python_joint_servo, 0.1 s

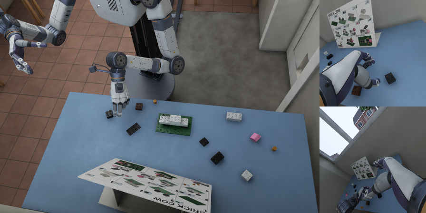R joints 36 18 -8 112 75 -72 60, 538 -47 341, -19 96 -20, 98 19 -3, 96, tips 15 -12 123, 21 106 124, 4 106 125, -13 107 122, -28 104 102. L joints 11 21 -19 129 -9 -100 70, 501 228 79, 27 -16 -95, -70 -71 -8, 53, tips 15 -13 124, 23 -81 125, 6 -81 125, -10 -40 66, -21 -39 59. Torso joints 614. Base. Camera 838 742 1002, -40 -31 -86, -48 87 -9
right.servo_j([0.628, 0.309, -0.132, 1.949, 1.311, -1.255, 1.042])
right.gripper.move(0.096)
right.move_thumb(0.015, -0.012, 0.123)
right.move_index(0.021, 0.106, 0.124)
right.move_middle(0.004, 0.106, 0.125)
right.move_ring(-0.013, 0.107, 0.122)
right.move_little(-0.028, 0.104, 0.102)
left.servo_j([0.188, 0.358, -0.329, 2.249, -0.163, -1.752, 1.213])
left.gripper.move(0.053)
left.move_thumb(0.015, -0.013, 0.124)
left.move_index(0.023, -0.081, 0.125)
left.move_middle(0.006, -0.081, 0.125)
left.move_ring(-0.010, -0.040, 0.066)
left.move_little(-0.021, -0.039, 0.059)
torso.move(0.614)
base.move(0.000, 0.000, 0.000)

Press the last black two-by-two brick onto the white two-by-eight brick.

right.servo_j([0.628, 0.309, -0.134, 1.952, 1.308, -1.254, 1.045])
left.servo_j([0.237, 0.263, -0.437, 2.169, -0.304, -1.792, 1.276])
left.move_little(-0.022, -0.039, 0.060)
